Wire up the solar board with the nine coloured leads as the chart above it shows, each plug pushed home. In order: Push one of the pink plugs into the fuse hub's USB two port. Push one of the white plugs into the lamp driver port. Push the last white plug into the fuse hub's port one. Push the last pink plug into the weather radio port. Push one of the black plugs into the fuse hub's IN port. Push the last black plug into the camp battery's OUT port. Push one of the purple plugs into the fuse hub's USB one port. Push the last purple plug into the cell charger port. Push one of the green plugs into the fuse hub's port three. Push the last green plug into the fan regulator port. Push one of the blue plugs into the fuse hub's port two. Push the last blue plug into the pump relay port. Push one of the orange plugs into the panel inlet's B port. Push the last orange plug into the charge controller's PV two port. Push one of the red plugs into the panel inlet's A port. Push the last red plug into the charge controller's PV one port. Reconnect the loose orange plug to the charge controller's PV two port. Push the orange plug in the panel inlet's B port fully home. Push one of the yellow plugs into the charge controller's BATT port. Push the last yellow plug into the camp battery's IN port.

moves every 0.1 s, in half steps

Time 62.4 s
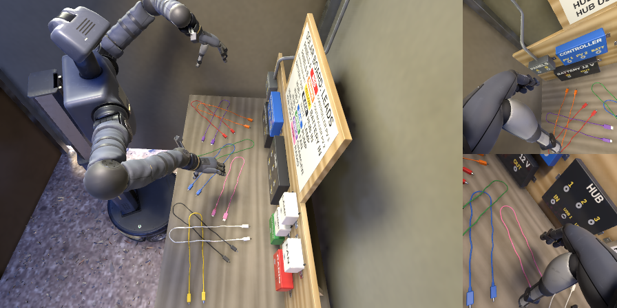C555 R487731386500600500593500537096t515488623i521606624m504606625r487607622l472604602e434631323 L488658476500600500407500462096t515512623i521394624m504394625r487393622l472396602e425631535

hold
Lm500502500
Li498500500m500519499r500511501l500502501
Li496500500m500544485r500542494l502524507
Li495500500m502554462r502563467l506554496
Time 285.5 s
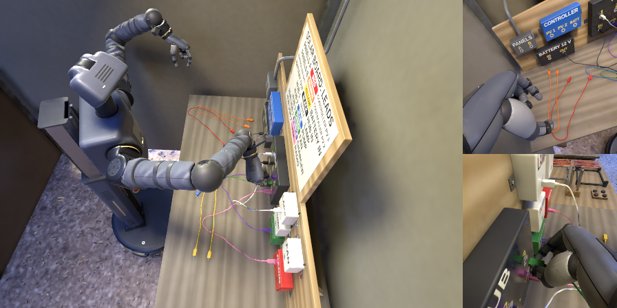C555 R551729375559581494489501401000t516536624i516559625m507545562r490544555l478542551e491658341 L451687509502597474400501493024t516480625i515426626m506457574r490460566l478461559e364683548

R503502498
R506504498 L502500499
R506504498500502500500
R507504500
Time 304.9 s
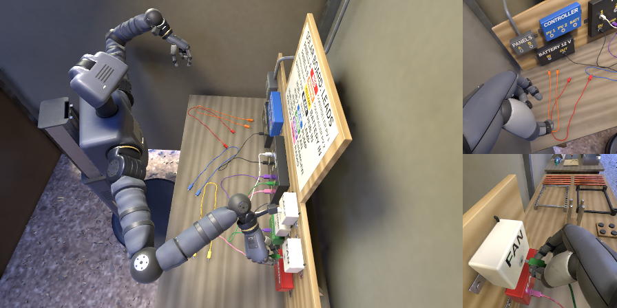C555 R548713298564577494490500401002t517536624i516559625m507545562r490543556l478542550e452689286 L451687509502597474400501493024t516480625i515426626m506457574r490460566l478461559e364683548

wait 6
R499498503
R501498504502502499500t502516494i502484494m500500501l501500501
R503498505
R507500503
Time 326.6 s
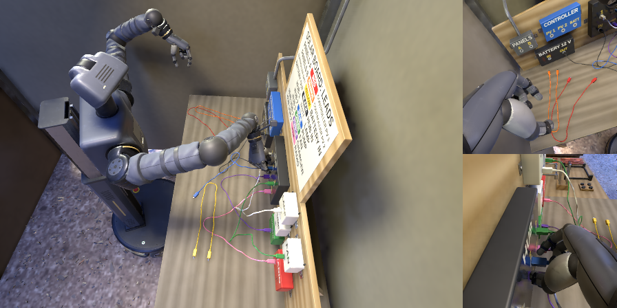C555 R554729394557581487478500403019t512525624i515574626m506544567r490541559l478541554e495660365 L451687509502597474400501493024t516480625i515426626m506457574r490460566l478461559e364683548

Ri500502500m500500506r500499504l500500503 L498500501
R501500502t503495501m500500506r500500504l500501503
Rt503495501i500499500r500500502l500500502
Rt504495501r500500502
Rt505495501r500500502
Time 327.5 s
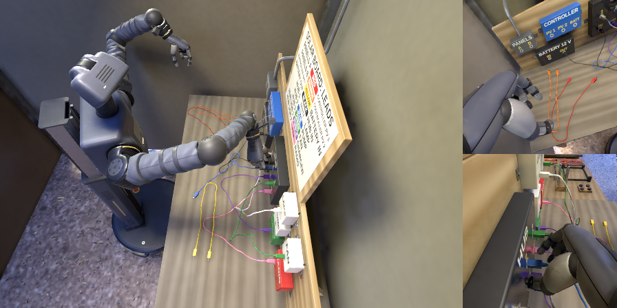C555 R552726395557581487478500403026t517517625i515574626m507543574r490541566l479540559e493657363 L451687509502597474400501493024t516480625i515426626m506457574r490460566l478461559e364683548

R405446500503508508500t499502500
R384460501503520508500t498503499e478458488
R376480504501536504500t498503499e484470508
R379506505498552501500e496492524 L503500501
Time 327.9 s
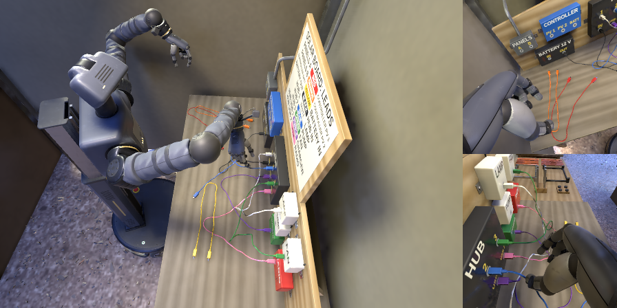C555 R528716395552583481464501407024t516519624i515574626m507543574r490541566l478539559e489648361 L451686509502597474400501493024t516480625i515426626m506457574r490460566l478461559e364683548

R386528505497562499500e505510533
R395540507496566498500e509518532
R403544506496568498500e511522528
R414548503496570498500e513526520
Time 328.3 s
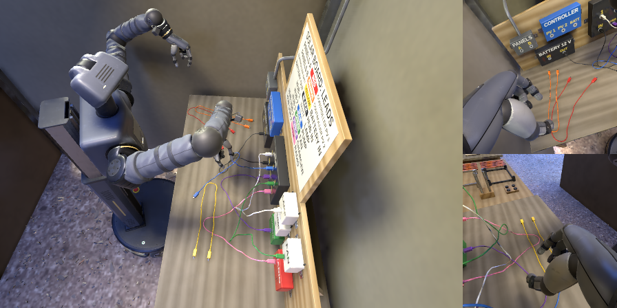C555 R505723395540582458427501432023t516520624i515574626m507543574r490541566l478539559e490651367 L452687509502597474400501493024t516480625i515426626m506457574r490460566l478461559e364683548

R426552503496570498500e515530512
R438554504494568499500
R450558504496568501500 L500500500
R462564501496570501500
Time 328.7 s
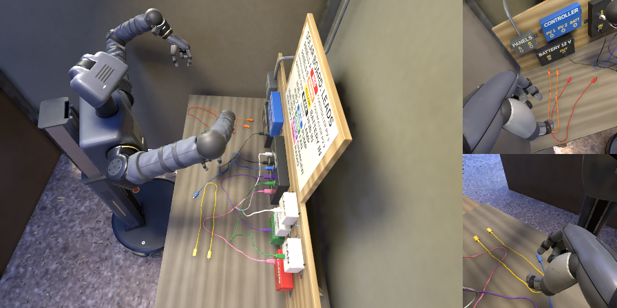C555 R490734395516579441403501475023t516520624i515574626m507543574r490541566l478539559e494658368 L451687509502597474400501493024t516480625i515426626m506457574r490460566l478461559e364683548

R470566498494570499500e526562464
R476568496496568501500e528576444
R480570494496564501500e523588425
R481574486497560502500e514590419
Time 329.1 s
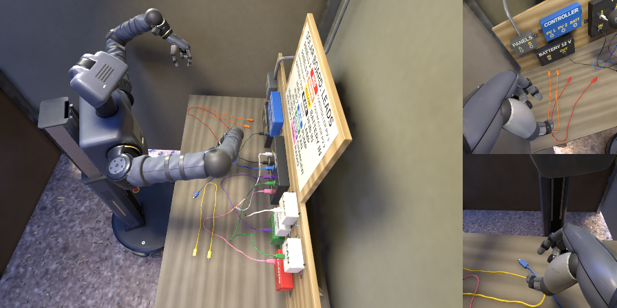C555 R483749395485576437403501525023t516520624i515574626m507543574r490541566l478539559e499673358 L451687509502597474400501493024t516480625i515426626m506457574r490460566l478461559e364683548

R482576480498556501500e503584412
R486566478500544500500e495560427
R488550482500532500500
R493528490500516500500
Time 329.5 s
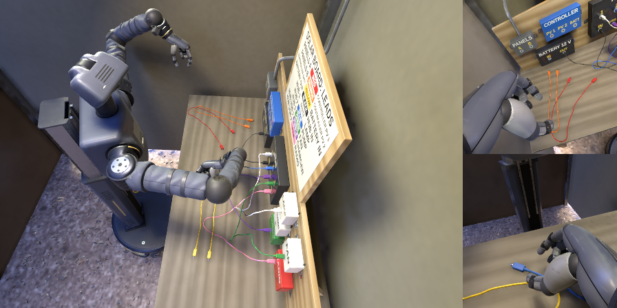C555 R479763391464575445417501556023t516520624i515574626m507543574r490541566l478539559e499686344 L452686509502597474400501493024t516480625i515426626m506457574r490460566l478461559e364683548

hold
R500500500502500499500
hold
R498502497t500503500i500495499e498508494
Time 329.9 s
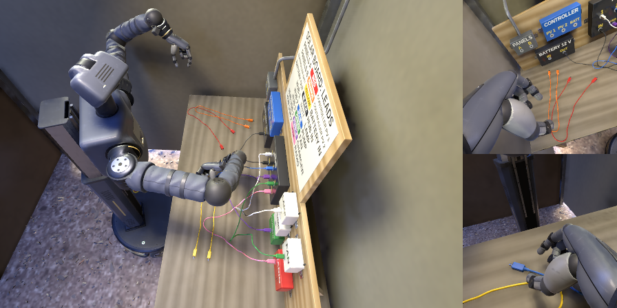C555 R479764390463576446418501557023t516520624i515574626m507543574r490541566l478539559e499687342 L451687509502597474400501493024t516480625i515426626m506457574r490460566l478461559e364683548

R487512484t500504500i500494499e494518476
R478522469500502500500i500495500e489528457
R472528461t500504500i500496500
R472534461500502500500
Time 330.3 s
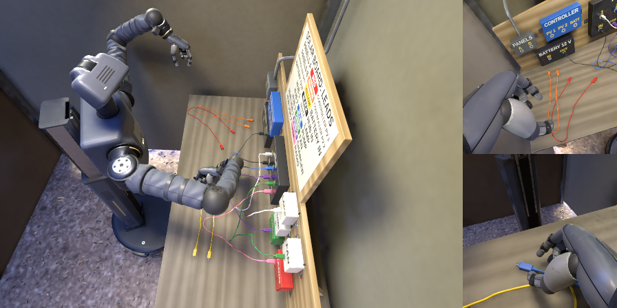C555 R475768385463576447419501558016t516524624i515568625m507543574r490541566l478539559e497692335 L452686509502597474400501493024t516480625i515426626m506457574r490460566l478461559e365684549

R480534473t499500500i500499500
R491530487t500505499i501494499m500500499r500500499l501500499
R498518497t500502500i500499500m500500501r500499500l501500500
Rt500504499i500496499m499500500
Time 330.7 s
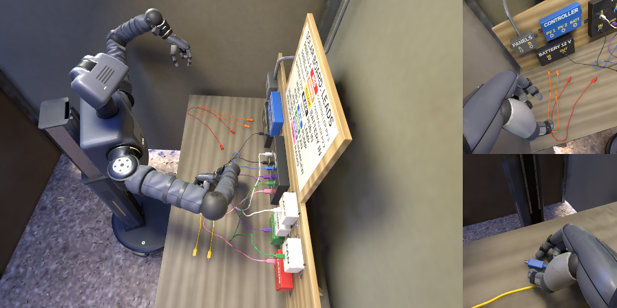C555 R472774381462575447419501558011t516528624i516564625m507543573r490540566l479539559e496694333 L451687509502597474400501493024t516480625i515426626m506457574r490460566l478461559e364684549

Rt499508498i500493498m500500497r500500497l500500498
Rt499507498
Rt500508498i501493498m500500497r500500497l501500497
R500504500t501515495i503486495m500500497r500500497l501501498 L500500500
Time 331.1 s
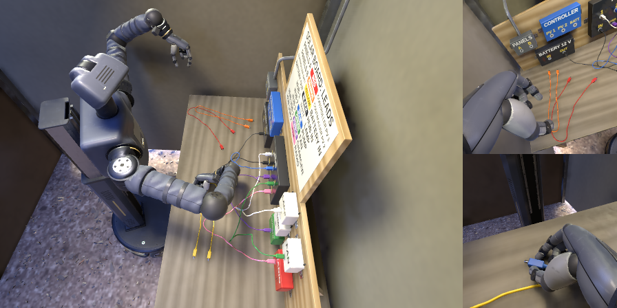C555 R472774381462576447419501558003t516533622i516559623m506543570r490540563l479539557e496694333 L451687509502597474400501493024t516480625i515426626m506457574r490460566l478461559e364684549

Rt502524491i504478490m500500497l501501498
Rt501520493i503481492m500500497r500500497l500500498
Rt501522491i503479490m500500497r500500497l500500498
Rt501523490i503478489m500500497l500500498
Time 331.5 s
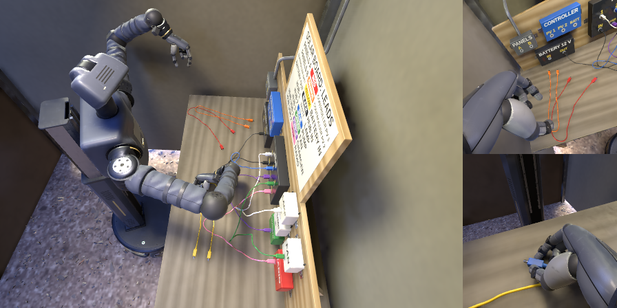C555 R472774381462576447419501558001t518535623i517558623m506543567r490540560l479540554e496695333 L451687509502597474400501493024t516480625i515426626m506457574r490460566l478461559e364684548

Rt501526489i504475488m500500497r500501498l500501498
Rm500501498r500501498
Rl500501499
hold
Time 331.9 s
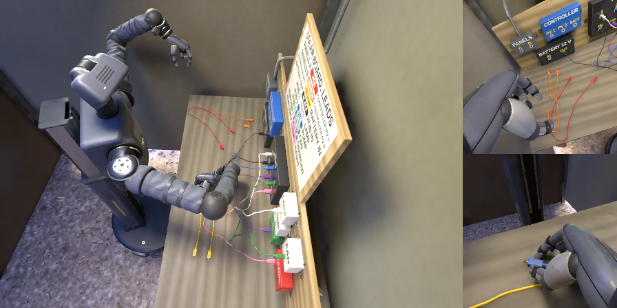C555 R472774381462576447419501558001t517535623i518558624m507544564r490541557l479541552e496695333 L451687509502597474400501493024t516480625i515426626m506457574r490460566l478461559e364684548

Ri503475488m500501499r499501499l500501499
R500498500500498500500
R502474503500490500500
R504446507500478500500r500502499
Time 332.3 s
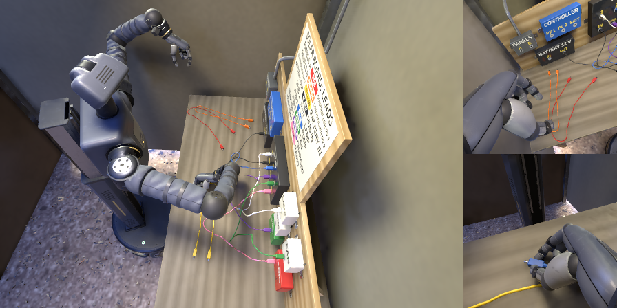C555 R473772381464576445417501556001t516535623i516558624m507545563r490542556l478542551e496693334 L451687509502597474400501493024t516480625i515426626m506457574r490460566l478461559e364684548

R509418506502460499500t502519493i504481492
R513406498502444499500t501513496i502486495
R516414477500436500500t502516494i501482492
R516428459500434500500t504520492i499479490
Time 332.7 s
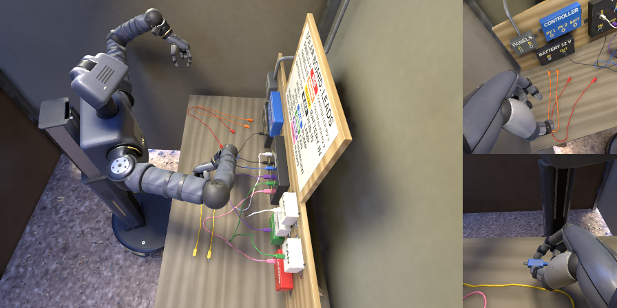C555 R476756381483577438404501528002t515535623i519558624m507545563r490543556l478542551e497683339 L451687509502597474400501493024t516480625i515426626m506457574r490460566l478461559e364684548

R518436448500434500500t505523491i503477489
R521438444500432500500t505526489i503474487
R528440444501432502500e484452487
R535444444501432502500t504528488i506473487e476436482
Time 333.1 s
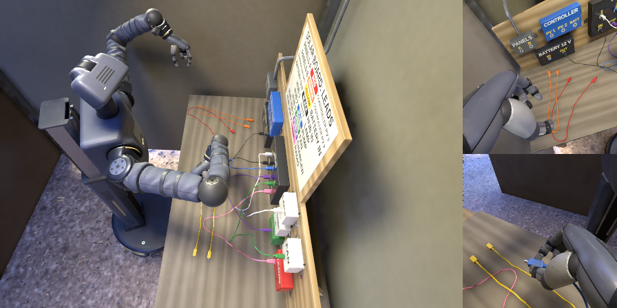C555 R482741368518578440404501473001t517535623i516558624m507545563r490543556l478542551e495674337 L451687509502597474400501493024t516480625i515426626m506457574r490460566l478461559e364684549

R547446443500434500500e469428475
R556448440500434500500e460434461
R568452439499432503500e453440450
R577458438499432503500e445462431
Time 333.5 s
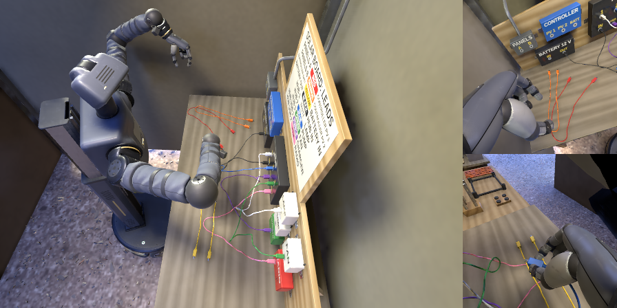C555 R495730357544578456429501430001t518536623i516558624m507545562r490543556l478542551e487660328 L451687509502597474400501493024t516480625i515426626m506457574r490460566l478461559e364684548

R588460438501432502500e438488409
R594462436501432502500t502526488i506472486e431512397
R600472437498436501500e432538396
R602490441499444498500e439560406
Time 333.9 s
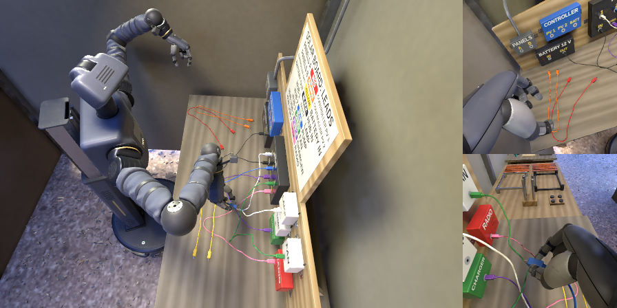C555 R515722345558580483470501405001t518536623i516558624m507545562r490543556l478542551e473661308 L451687509502597474400501493024t516480625i515426626m506457574r490460566l478461559e364684549

R597520451498460497500e464568437
R589546461497478495500e492572465
R581562471497490492500e511564488
R573566476e520554501
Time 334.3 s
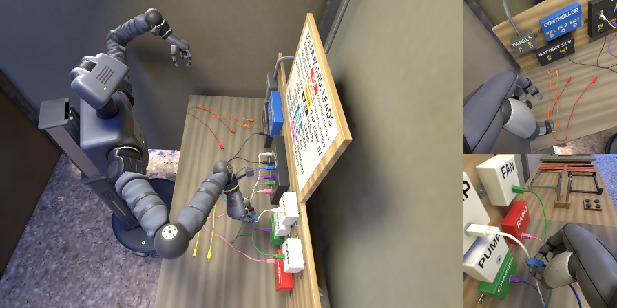C555 R535730337562578493489500401001t518536623i516558624m507545562r490543556l478542551e470675299 L451686509502597474400501493024t516480625i515426626m506457574r490460566l478461559e364684548

R563550483499500496500e520534509
R550532489501500497500t501528487i506471486e517516511
R531514496e509506506
hold
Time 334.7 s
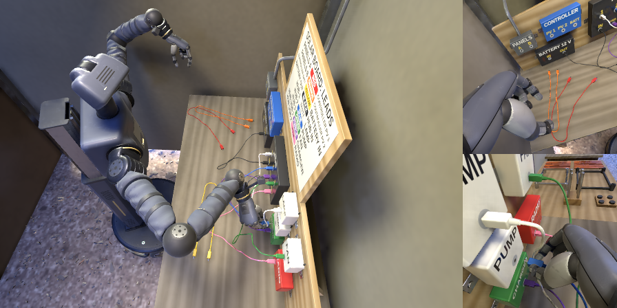C555 R546737334564577494489501401001t517536623i516558625m507545562r490543556l478542551e473680301 L451687509502597474400501493024t516480625i515426626m506457574r490460566l478461559e365684549

R500502500t500522492i504477490
Rt500514496i503484495m500500499l500500499
Rt500513496i502486495
Ri501485495
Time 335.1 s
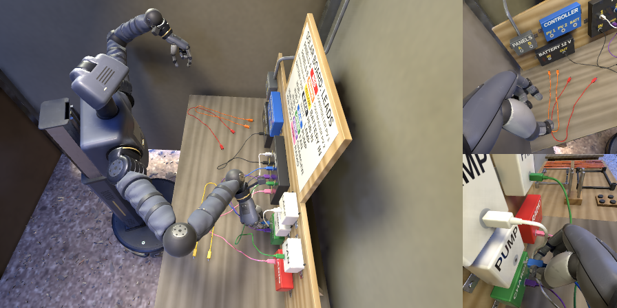C555 R546737334564577494489501401002t516535624i517558626m507545562r490543556l478542550e473680302 L451687509502597474400501493024t516480625i515426626m506457574r490460566l478461559e365684549

Rt501515495m500500501
R500500500
hold
hold
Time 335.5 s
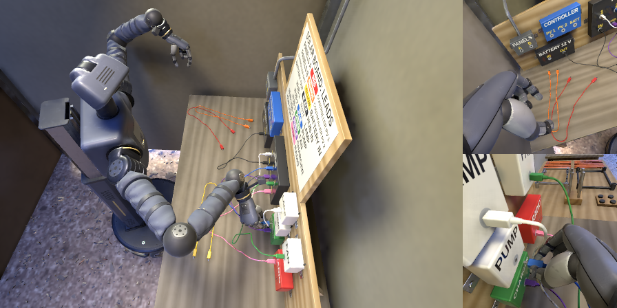C555 R546737334564577494489501401002t516535624i516558626m507545562r490543556l478542550e474680302 L451687509502597474400501493024t516480625i515426626m506457574r490460566l478461559e365684549

hold
hold
hold
R503500501
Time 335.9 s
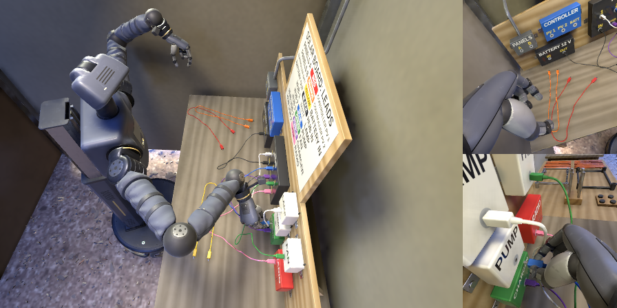C555 R546737334564577494489501401002t516535624i516558626m507545563r490543556l478542550e474680302 L451687509502597474400501493024t516480625i515426626m506457574r490460566l478461559e365684549

R510496501500502500500t501516495i502484494l500500501
R516492502500506500500
R516494502
R510498501
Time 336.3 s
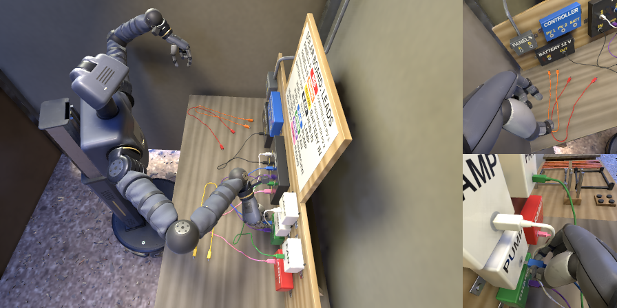C555 R548736335564577492487501401002t516535624i516558626m507545563r490543556l478542551e475679304 L451687509502597474400501493024t516480625i515426626m506457574r490460566l478461559e365684549

R506500498
R506500498
R507500500
R507502500500502500500t502518494i503482493l501500500
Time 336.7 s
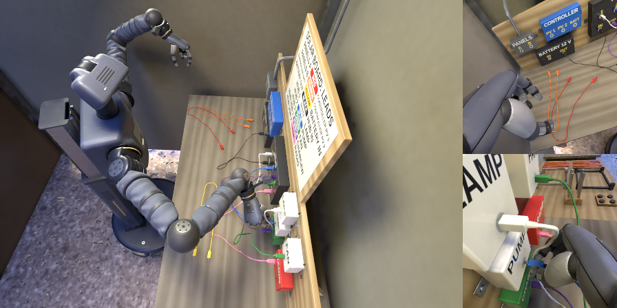C555 R550736334564577492487501401002t515535624i516558626m507545563r490543556l477542551e476679304 L451687509502597474400501493024t516480625i515426626m506457574r490460566l478461559e365684549

R506502501
Rt503521492i504478491
Rt503524490i505475489
Rt504528488i506472486
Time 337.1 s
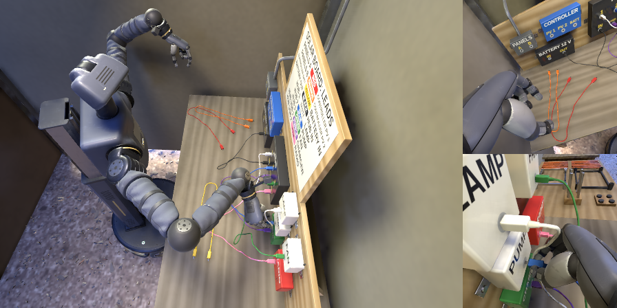C555 R550736334564577491486501401001t514535624i516558626m507545563r490543556l478542551e476679305 L451687509502597474400501493024t516480625i515426626m506457574r490460566l478461559e365684549

Rt504530486i506469484
R503502501t505533484i507467482
Ri507466482
Rt505533484
